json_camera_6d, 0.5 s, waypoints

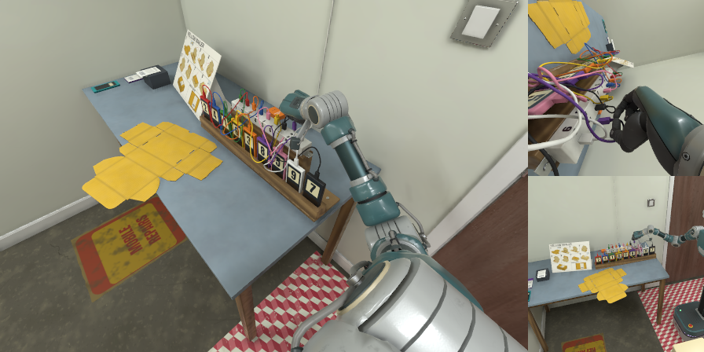R 97 -179 762, 23 11 97, -77 -59 24, 0, tips 16 39 106, 19 51 109, 6 44 64, -10 43 57, -22 42 52. Base. Head -41 46. Camera 1444, 0 -69 -72
{"arm": {"position": [0.097, -0.179, 0.762], "rotation": [-0.594, 0.803, 0.051, -0.772, -0.587, 0.245], "gripper": 0.000, "thumb": [0.016, 0.039, 0.106], "index": [0.019, 0.051, 0.109], "middle": [0.006, 0.044, 0.064], "ring": [-0.010, 0.043, 0.057], "little": [-0.022, 0.042, 0.052]}, "base": [0.000, 0.000, 0.000], "head": [-0.719, 0.806]}

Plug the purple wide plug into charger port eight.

{"arm": {"position": [0.095, -0.178, 0.763], "rotation": [-0.449, 0.893, -0.041, -0.893, -0.446, 0.068], "gripper": 0.000, "thumb": [0.018, 0.043, 0.104], "index": [0.020, 0.046, 0.105], "middle": [0.006, 0.044, 0.065], "ring": [-0.011, 0.043, 0.057], "little": [-0.021, 0.041, 0.053]}, "base": [0.000, 0.000, 0.000], "head": [-0.719, 0.807]}
